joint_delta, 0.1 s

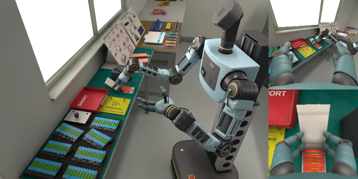R joints 26 6 -3 94 -4 -87 109, 614 -290 831, 54 -18 -82, -31 -95 0, 50, tips 19 -32 131, 19 34 131, -19 34 131, -19 -32 131. L joints 12 14 17 127 -92 85 -122, 451 146 1060, 42 -90 -12, -90 -43 7, 112, tips 19 66 131, 19 -66 131, -19 -66 131, -19 66 131. Torso joints 630. Base. Camera 591 891 1675, -6 -80 -60, -99 11 -3

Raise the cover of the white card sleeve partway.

R401505483589446624537485t500511498i500485497m500484497r500516497 L500500500500499500500500 B500500500
